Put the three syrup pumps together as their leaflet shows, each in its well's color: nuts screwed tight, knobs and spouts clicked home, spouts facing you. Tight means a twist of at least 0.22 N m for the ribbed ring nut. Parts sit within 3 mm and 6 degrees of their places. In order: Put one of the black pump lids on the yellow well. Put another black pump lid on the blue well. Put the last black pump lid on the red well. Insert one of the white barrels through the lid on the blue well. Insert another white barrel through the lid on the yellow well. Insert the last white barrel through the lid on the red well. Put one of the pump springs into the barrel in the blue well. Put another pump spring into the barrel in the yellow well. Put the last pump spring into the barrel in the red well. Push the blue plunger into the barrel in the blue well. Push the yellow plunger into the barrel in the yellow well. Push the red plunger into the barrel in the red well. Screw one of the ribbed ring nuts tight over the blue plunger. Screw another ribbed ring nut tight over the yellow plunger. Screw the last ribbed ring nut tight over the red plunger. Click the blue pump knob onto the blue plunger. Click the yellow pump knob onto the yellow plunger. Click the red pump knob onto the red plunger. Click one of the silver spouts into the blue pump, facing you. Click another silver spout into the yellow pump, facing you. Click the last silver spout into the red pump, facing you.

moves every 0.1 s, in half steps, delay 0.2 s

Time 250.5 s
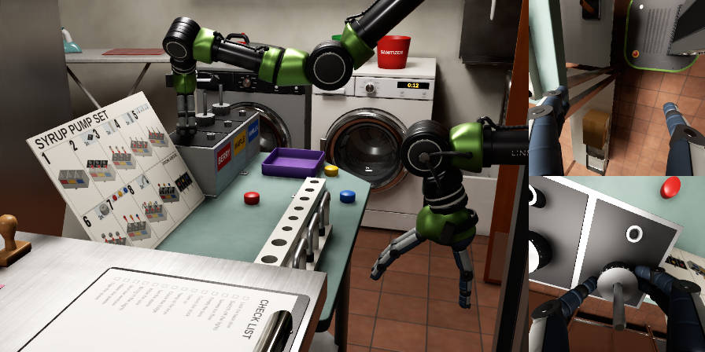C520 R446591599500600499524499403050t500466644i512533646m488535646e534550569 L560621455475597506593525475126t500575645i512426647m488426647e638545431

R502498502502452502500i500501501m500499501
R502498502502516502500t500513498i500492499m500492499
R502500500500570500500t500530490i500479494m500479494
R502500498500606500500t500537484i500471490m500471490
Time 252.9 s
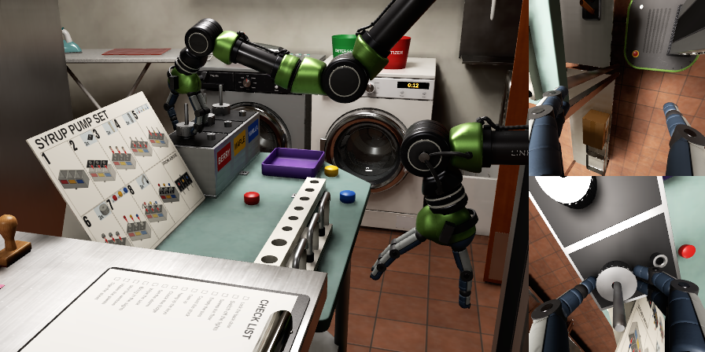C520 R446592599500600500586500448048t500465645i512531646m488531647e542556572 L560621455476597506593525475126t500575645i512426647m488426647e638545431

R504498501502646500500t500532488i500475492m500474492
R504498501502654500500t500527491i500477494m500477493
R504498501504658501500t500524492i500479494m500479494
R504498501504658499500t500523494i500481495m500480495
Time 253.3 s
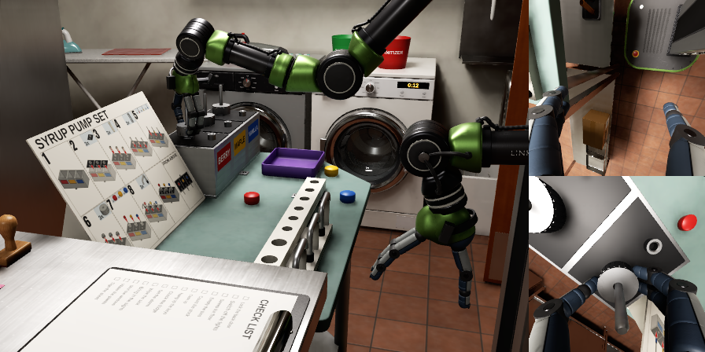C520 R446592599501600498550498413042t500470644i512529646m488530646e538553570 L560621455476597506594525475126t500575645i512426647m488426647e638545431

R504498501504650499500t500521494i500482495m500481495
R504498503504610499500t500520495i500483496m500482496
R504498503502564498500t500520495m500483496
Rt500519495i500484496
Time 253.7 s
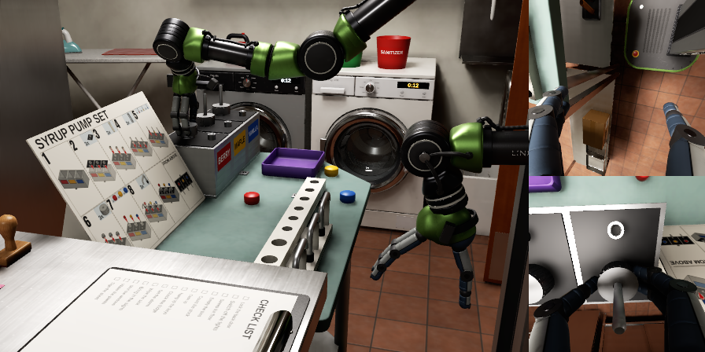C520 R446592599499600499469499405042t500470644i512529646m488530646e526541570 L560621455475597506593525475126t500575645i512426647m488426647e638545431

Rm500484496
R504498503t500518496i500485497
Rm500485497
Rt500513497i500489498m500489498
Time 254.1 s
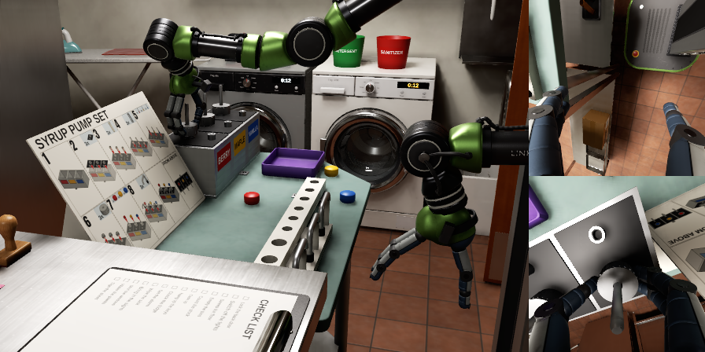C520 R446592599500600500444500417043t500469644i512529646m488530646e522536571 L560621455476597506594525475126t500575645i512426647m488426647e638545431

Rt500504499i500496499m500496499
R504496501500494500500t500499500i500500499m500500499
R502498500500454500500t500498500i500501500m500501500
R500498500500410500500t500497500i500502500m500502500
R500498500500372500500
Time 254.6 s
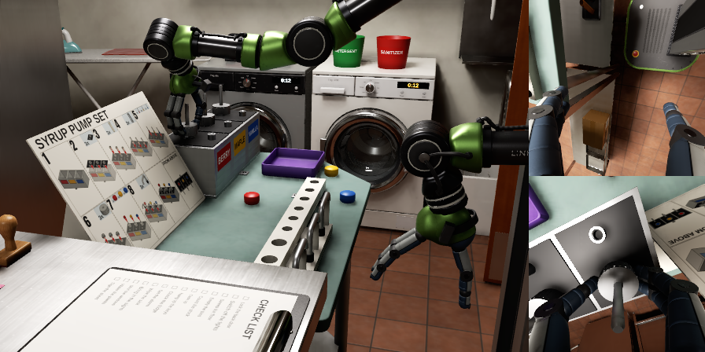C520 R446592599500600500445500416046t500468645i512531646m488532646e522536571 L560621455476597506594525475126t500575645i512426647m488426647e638545431

R502496500502354500500t500498500i500501500
R502496500502346502500
R502496500502344502500
R502498502502344502500
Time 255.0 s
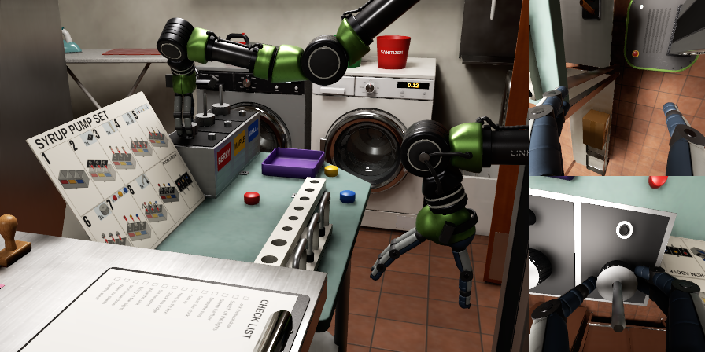C520 R446592599501600499507499400050t500465645i512533646m488534646e530546569 L560621455476597506593525475126t500575645i512426647m488426647e638545431

R502498502504352503500t500499500i500497500m500496500
R500498502503392505500t500505500i500496500
R500498502503444505500t500521495i500485497m500484497
R502498500502518502500t500538485i500472491m500472491
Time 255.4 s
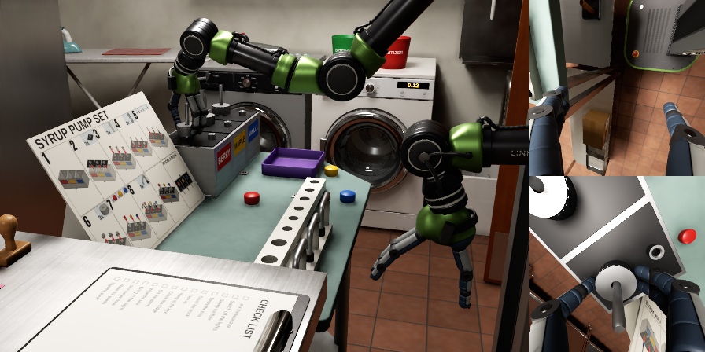C520 R446592599501600499577499437050t500464645i512531646m488532646e540555571 L560621455476597506593525475126t500575645i512426647m488426647e638545431

R504500501500582500500t500536484i500471490m500472490
R504498501500626500500t500532488i500473492m500474492
R504498501500648500500t500527491i500477493m500478493
R504498501502656500500t500524493i500479495m500480495
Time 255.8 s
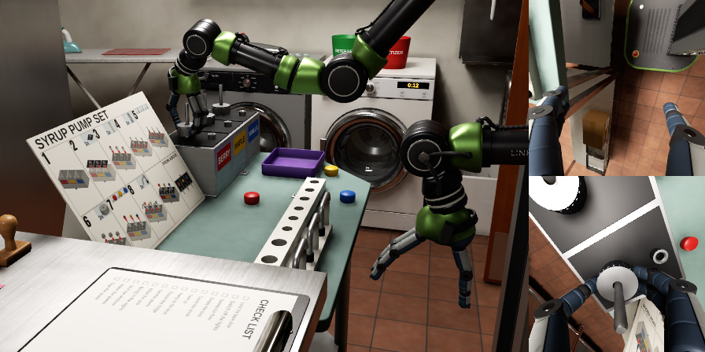C520 R446592599500600499572499431042t500470644i512529646m488529646e541556571 L560621455476597506594525475126t500575645i512426647m488426647e638545431

R504498501502658500500t500522494i500481495m500482495
R506498501504658499500t500520495i500482496m500483496
R506498501504652499500t500515496i500487497m500488497
R506498501505612497500t500505499i500495499m500496499
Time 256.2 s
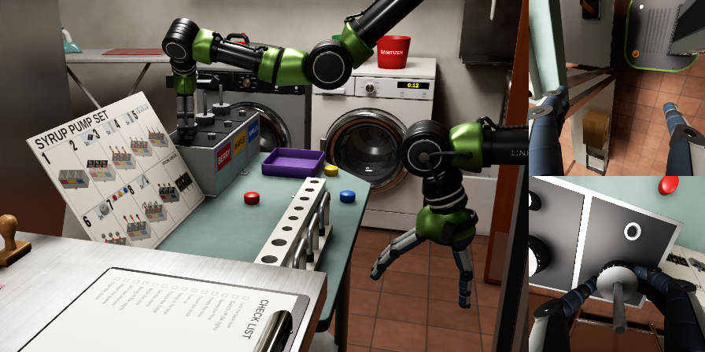C520 R446592599499600498500498400042t500469644i512529646m488529646e532548569 L560621455475597506593525475126t500575645i512426647m488426647e638545431

R506496501502558498500t500499500i500501500m500501500
R504496501500482498500t500498500i500502500m500502500
R504496501500418500500t500497500i500503500m500503500
R502498500500374500500
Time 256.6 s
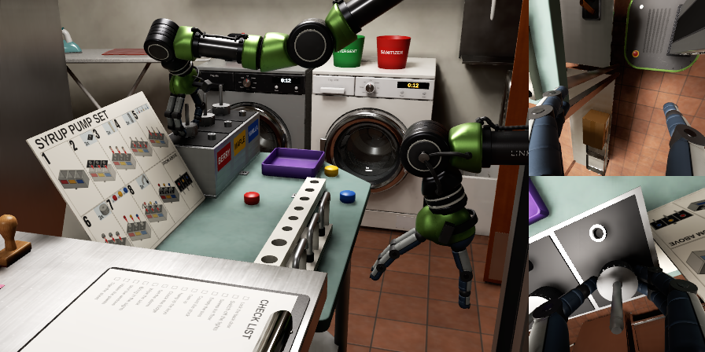C520 R446592599500600500447500415046t500468644i512531646m488531646e522537571 L560621455476597506594525475126t500575645i512426647m488426647e638545431

R502498500502354500500
R502496502502348500500
R502496502502346502500i500502500m500501500
R502496502502344502500t500501500
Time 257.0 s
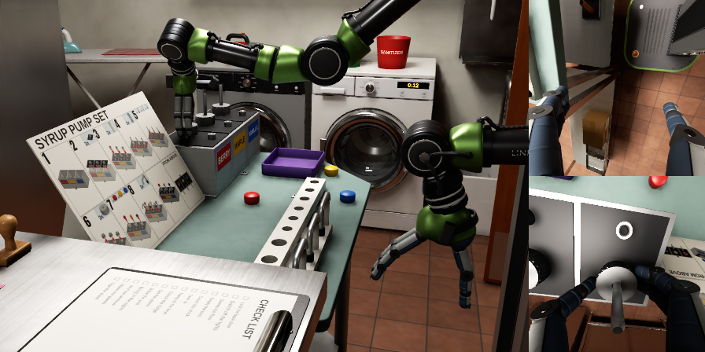C520 R446592599500600499507499400051t500465644i512533646m488533646e530546569 L560621455475597506593525475126t500575645i512426647m488426647e638545431

R500498502502352502500t500499501i500496500m500496500
R500498502503390505500t500511499i500491499m500491499
R500498502503444505500t500528492i500478495m500479495
R502500500502518502500t500542480i500467488m500467488
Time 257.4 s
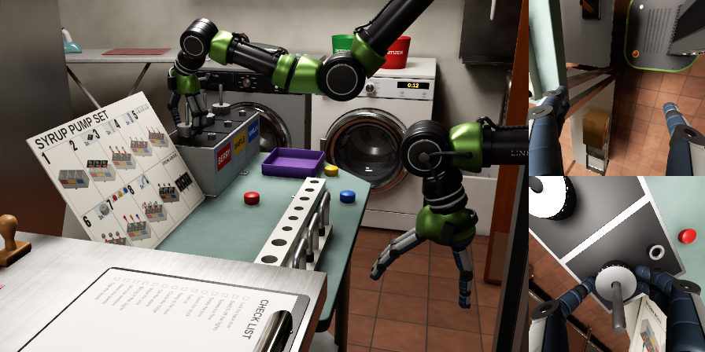C520 R446592599501600499577498436050t500465645i512532646m488532646e540555571 L560621455476597506593525475126t500575645i512426647m488426647e638545431

R504500501500582500500t500538482i500469489m500469489
R504498501500626500500t500534487i500472491m500472491
R504498501502648500500t500528490i500477493m500477493
R504498501502656500500t500525492i500479494m500480494
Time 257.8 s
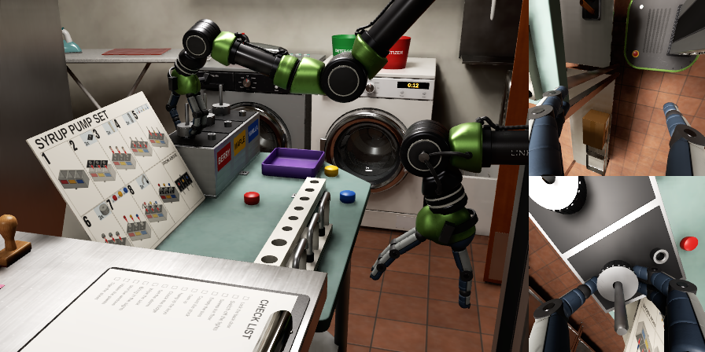C520 R445592599501600499572499431042t500470644i512529646m488529646e541556571 L560621455476597506594525475126t500575645i512426647m488426647e638545431

R506498501504658501500t500522494i500481495m500481495
R506498501504658499500t500521494i500482495m500482495
R506498501504652499500t500516496i500487497m500487497
R506498501504612499500t500506499i500495499m500495499
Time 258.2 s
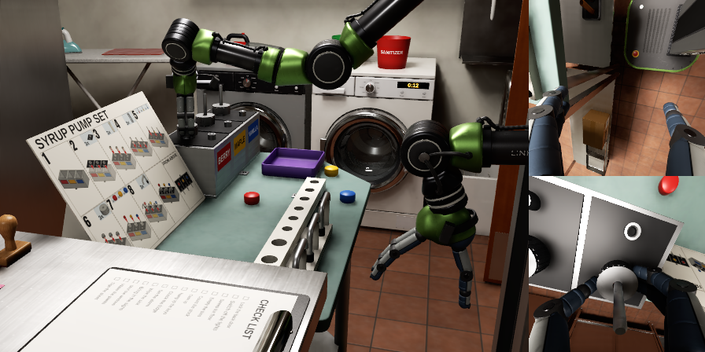C520 R446592599500600498500498400042t500469644i512529646m488529646e532548569 L560621455475597506593525475126t500575645i512426647m488426647e638545431

R506496501502558498500t500499500i500501500m500501500
R504496501500482498500t500498500i500502500m500502500
R504496501500418498500t500497500i500503500m500503500
R502498500500374500500
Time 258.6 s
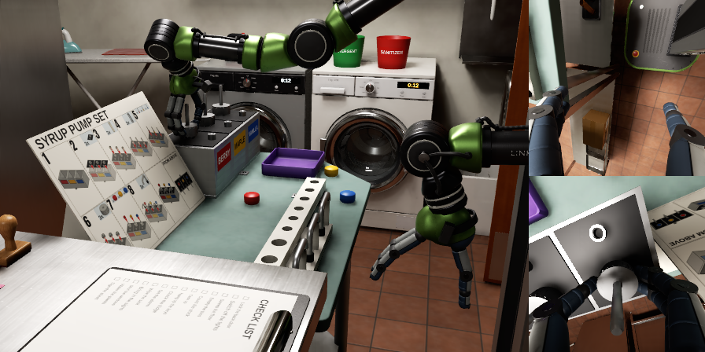C520 R446592599500600500447500415046t500468644i512531646m488531646e522537571 L560621455476597506594525475126t500575645i512426647m488426647e638545431

R502498500502354500500i500501500m500501500
R502496502502346502500
R502496502502344502500
R502496502502344502500
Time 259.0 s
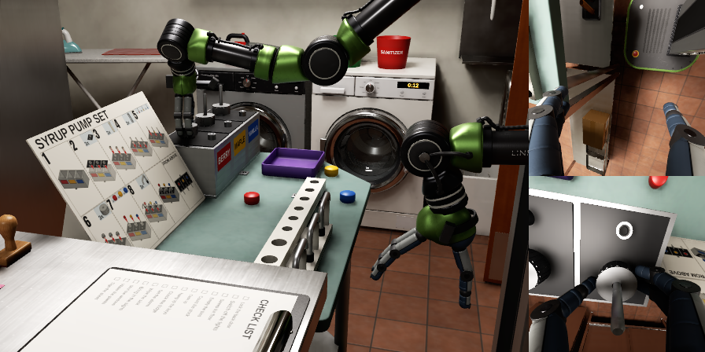C520 R446592599500600499507499400050t500465644i512533646m488533646e530546569 L560621455475597506593525475126t500575645i512426647m488426647e638545431

R500496502504352503500t500499501i500497500m500497500
R500498502503392505500t500511499i500492499m500492499
R500498502503444505500t500528492i500479495m500479495
R502500500502520502500t500542480i500467488m500468488
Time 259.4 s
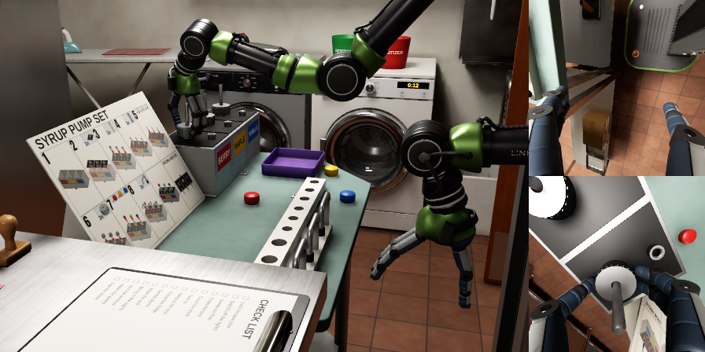C520 R446592599501600499577499437050t500465645i512531646m488532646e540555571 L560621455476597506593525475126t500575645i512426647m488426647e638545431

R504500501500582500500t500539481
R504500501500626500500t500534486i500471491m500471491
R504498501500646500500t500530489i500475492m500475492
R504500501502656500500t500527491i500477493m500477494
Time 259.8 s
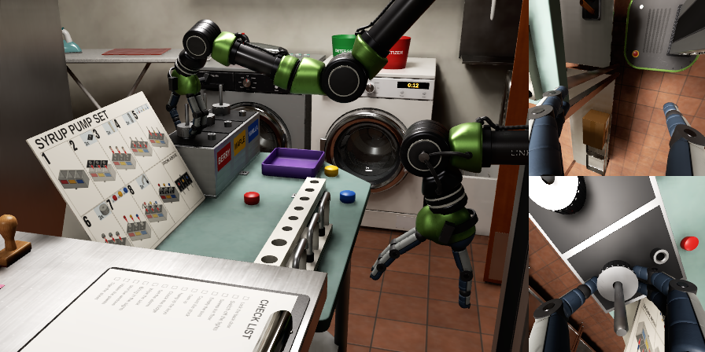C520 R445592599501600499572499431042t500470644i512529646m488529645e541556571 L560621455476597506594525475126t500575645i512426647m488426647e638545431

R504500501504658501500t500524492i500479494m500479494
R506500501504660499500t500523493i500480495m500480495
R506498501504652499500t500517496i500485497m500485497
R506498501505612497500t500506499i500495499m500495499
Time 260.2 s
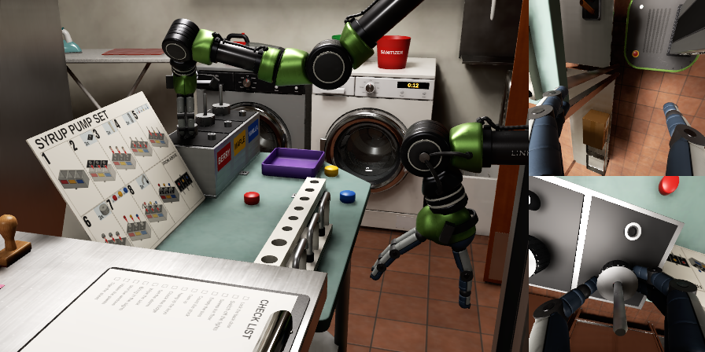C520 R446592599500600498500498400042t500469644i512529646m488529646e532548569 L560621455475597506593525475126t500575645i512426647m488426647e638545431

R506496501503558496500t500499500i500501500m500501500
R504498501502482498500t500498500i500502500m500502500
R504498501500420500500t500498500i500502500m500502500
R502498500500376500500
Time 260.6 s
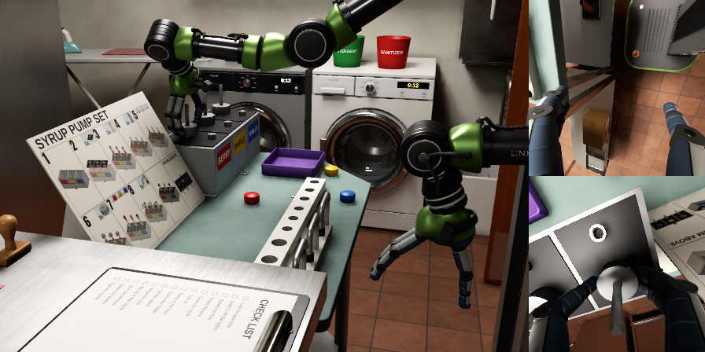C520 R446592599500600500447500415046t500467644i512531646m488531646e522537571 L560621455476597506594525475126t500575645i512426647m488426647e638545431

R502496500500354500500i500501500m500501500
R502496500502346500500
R502496502502344502500
R502496502504344503500
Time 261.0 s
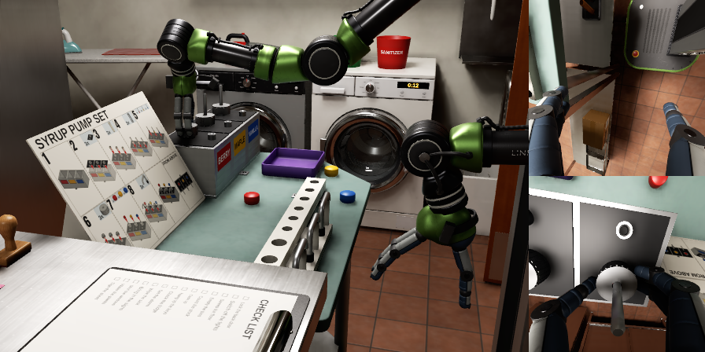C520 R446592599501600498507498400049t500466644i512532646m488532646e530546569 L560621455475597506593525475126t500575645i512426647m488426647e638545431

R500496502504352503500t500499501i500497500m500497500
R500498502503392505500t500511499i500492499m500492499
R500498502501444504500t500528492i500479495m500479495
R502500502500518502500t500542481i500467488m500468489
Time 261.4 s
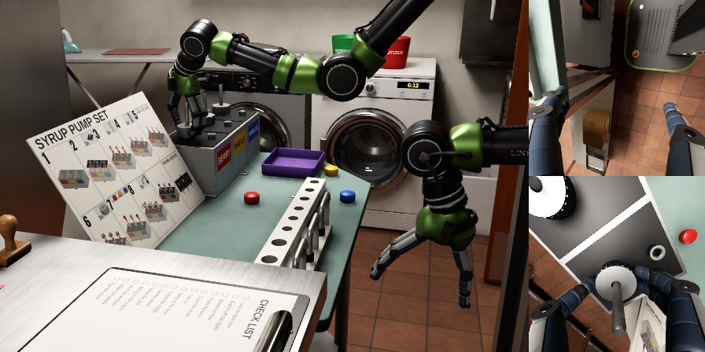C520 R446592599501600499577499437049t500465645i512531646m488531646e540555570 L560621455476597506593525475126t500575645i512426647m488426647e638545431

R504500501500582500500t500536484i500470489m500471490
R504500501500626500500t500532487i500472491m500473491
R504500501502646500500t500527491i500477494m500477494
R506500501502654500500t500525492i500478494m500479494
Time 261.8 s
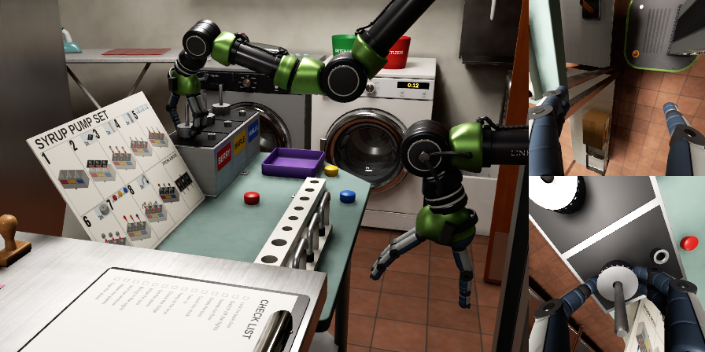C520 R445593599501600499572499431042t500470644i512529646m488529646e541556571 L560621455476597506594525475126t500575645i512426647m488426647e638545431

R506500501504658501500t500523493i500480495m500481495
R506500501504658499500t500521494i500481495m500482495
R506500501504650499500t500520495i500482496m500483496
R506498501503610496500
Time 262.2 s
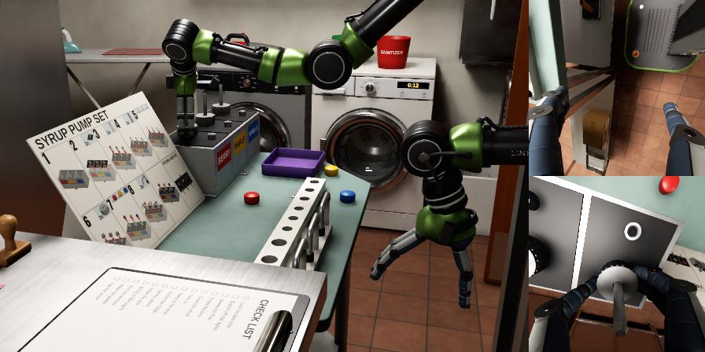C520 R446593599499600498500498400043t500469644i512529646m488529646e532548569 L560621455475597506593525475126t500575645i512426647m488426647e638545431

R506498501503566496500t500519495i500483496
Rm500484496
Rt500518495i500484496
hold
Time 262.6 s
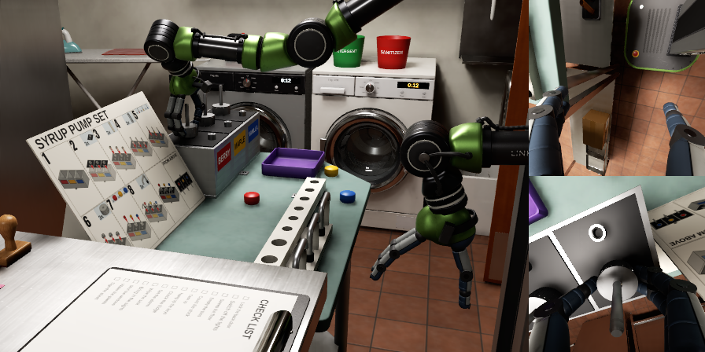C520 R446593599500600500446500416043t500469644i512529646m488529646e522536571 L560621455476597506594525475126t500575645i512426647m488426647e638545431

R506498501500500500500
hold
hold
hold
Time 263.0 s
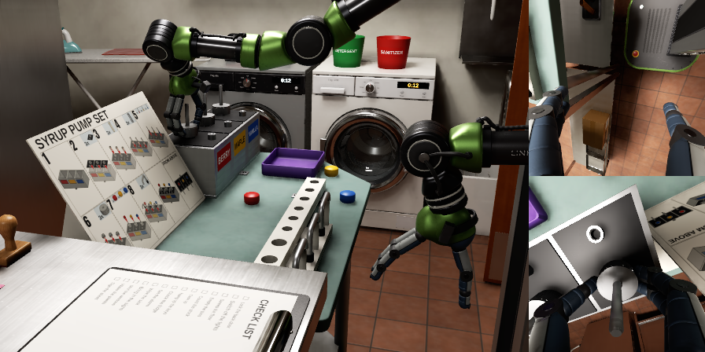C520 R446593599500600500443500418043t500469644i512530646m488529646e521535571 L560621455476597506594525475126t500575645i512426647m488426647e638545431

Rt500514497i500488497m500488497
R504498501500492500500t500505499i500496499m500496499
R504498501500454500500t500499500i500501500m500501500
R502498500500408500500t500498500i500502500m500502500
R502498500500370500500t500497500i500502500m500502500
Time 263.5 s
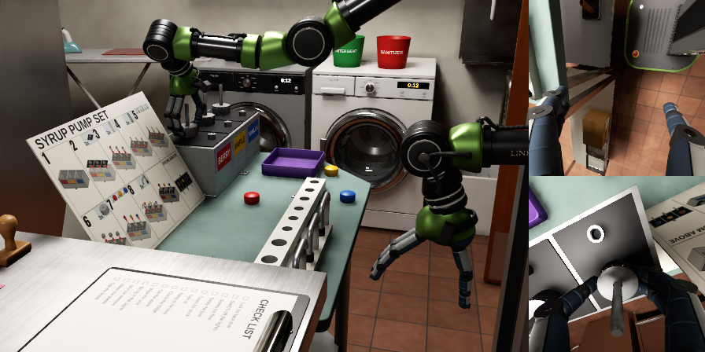C520 R446593599500600500445500417045t500469644i512531646m488531646e522536571 L560621455476597506594525475126t500575645i512426647m488426647e638545431

R502496500502352500500
R502496500502346500500m500501500
R502496502504344503500
R502498502502344502500
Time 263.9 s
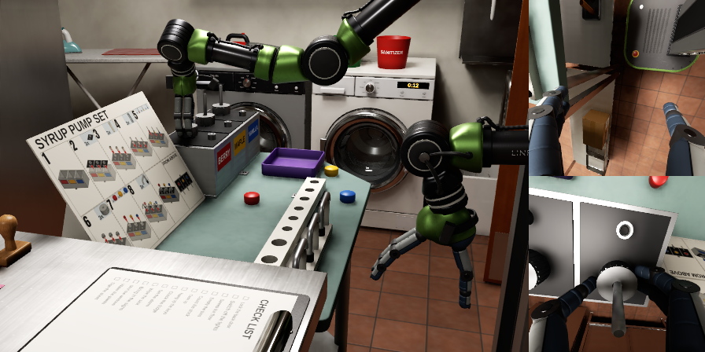C520 R446593599500600498507498400050t500465644i512533646m488533646e530546569 L560621455476597506593525475126t500575645i512426647m488426647e638545431

R502498502502352502500t500499501i500497500m500497500
R500498502504392503500t500511499i500491499m500492499
R500498502503444505500t500528492i500479495m500479495
R502498500502518502500t500542480i500468488m500468488
